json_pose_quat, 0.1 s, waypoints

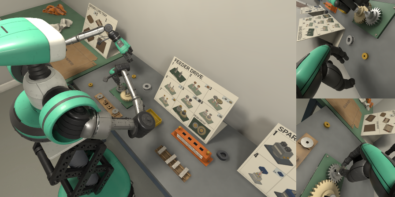R 393 112 101, 14 3 -99, 2 100 3, 0, tips 16 37 124, 17 55 125, 6 45 63, -10 43 56, -22 42 51. L 563 226 144, 43 0 -90, 16 98 8, 52, tips 15 -13 124, 24 -80 125, 6 -80 126, -10 -40 66, -21 -39 60. Base. Camera -30 -687 938, 43 51 -75, 76 -65 0
{"right": {"position": [0.393, 0.112, 0.101], "rotation": [0.072, 0.012, 0.997, 0.015], "gripper": 0.000, "thumb": [0.016, 0.037, 0.124], "index": [0.017, 0.055, 0.125], "middle": [0.006, 0.045, 0.063], "ring": [-0.010, 0.043, 0.056], "little": [-0.022, 0.042, 0.051]}, "left": {"position": [0.563, 0.226, 0.144], "rotation": [0.219, 0.087, 0.972, 0.019], "gripper": 0.052, "thumb": [0.015, -0.013, 0.124], "index": [0.024, -0.080, 0.125], "middle": [0.006, -0.080, 0.126], "ring": [-0.010, -0.040, 0.066], "little": [-0.021, -0.039, 0.060]}, "base": [0.000, 0.000, 0.000]}

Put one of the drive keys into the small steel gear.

{"right": {"position": [0.395, 0.114, 0.100], "rotation": [0.074, 0.009, 0.997, 0.012], "gripper": 0.001, "thumb": [0.017, 0.048, 0.121], "index": [0.018, 0.044, 0.122], "ring": [-0.010, 0.041, 0.057], "little": [-0.021, 0.040, 0.052]}, "left": {"rotation": [0.214, 0.091, 0.972, 0.020], "index": [0.024, -0.081, 0.125]}, "base": [0.001, 0.001, 0.000]}
